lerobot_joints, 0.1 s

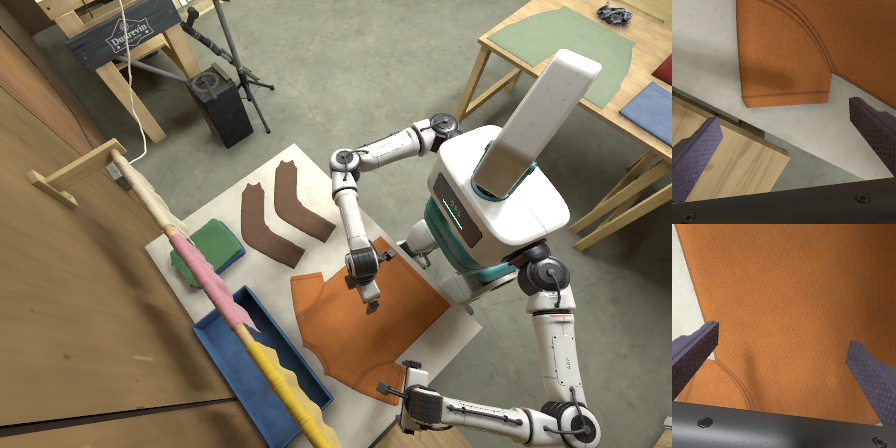R joints 92 3 -83 82 -90 97 -101, 438 49 118, 0 0 -100, 0 100 0, 128. L joints 81 68 -76 102 93 -93 0, 440 347 81, -2 -10 -99, -56 -82 9, 128. Torso joints 284. Base. Camera 571 272 1152, -13 -40 -91, -92 39 -4
{"right_j1.pos": 91.5, "right_j2.pos": 3.3, "right_j3.pos": -82.9, "right_j4.pos": 82.1, "right_j5.pos": -89.5, "right_j6.pos": 97.3, "right_j7.pos": -101.1, "right_grip.pos": 100, "left_j1.pos": 80.6, "left_j2.pos": 67.9, "left_j3.pos": -76.4, "left_j4.pos": 101.9, "left_j5.pos": 92.8, "left_j6.pos": -93.0, "left_j7.pos": -0.2, "left_grip.pos": 100, "t1.pos": 283.9, "forward.pos": 0.0, "left.pos": 0.0, "turn_left.pos": 0.0}

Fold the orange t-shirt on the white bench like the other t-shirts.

{"right_j1.pos": 91.6, "right_j2.pos": 3.3, "right_j3.pos": -82.8, "right_j4.pos": 82.1, "right_j5.pos": -89.4, "right_j6.pos": 97.4, "right_j7.pos": -101.1, "right_grip.pos": 100, "left_j1.pos": 86.3, "left_j2.pos": 65.1, "left_j3.pos": -82.5, "left_j4.pos": 101.1, "left_j5.pos": 91.3, "left_j6.pos": -93.2, "left_j7.pos": -1.6, "left_grip.pos": 100, "t1.pos": 282.5, "forward.pos": 0.0, "left.pos": 0.0, "turn_left.pos": 0.0}
